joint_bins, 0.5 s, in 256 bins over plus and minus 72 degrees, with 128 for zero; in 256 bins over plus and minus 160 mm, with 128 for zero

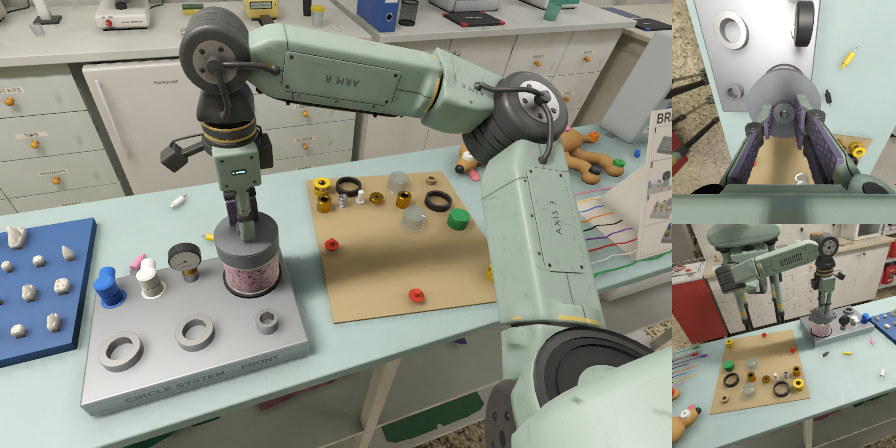R joints 23 115 -74 100 -62 100 -9, 609 253 171, 0 0 -100, 100 4 0, 26. Torso joints 616. Base. Camera 192 255 558, 68 -24 -69, -28 -96 5

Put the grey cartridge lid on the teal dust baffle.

128 127 127 130 127 126 129 48 128 128 128 128
